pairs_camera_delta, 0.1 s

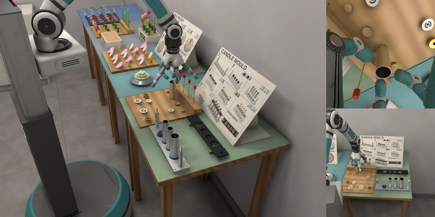R 45 -137 1394, 0 83 56, -36 -52 77, 43, tips 0 -30 133, 113 -37 129, 17 24 132, -17 24 133, -113 -37 129. Camera 799, 0 -83 -56

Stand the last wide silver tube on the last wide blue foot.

position x=+4 y=-5 z=+33 rotation rx=+0.5 ry=-0.9 rz=-1.3 grip=-1 thumb thumb_x=+0 thumb_y=+1 thumb_z=+0 index index_x=+0 index_y=+0 index_z=+0 middle middle_x=+0 middle_y=+0 middle_z=+0 ring ring_x=+0 ring_y=+0 ring_z=+0 little little_x=+0 little_y=+0 little_z=+0
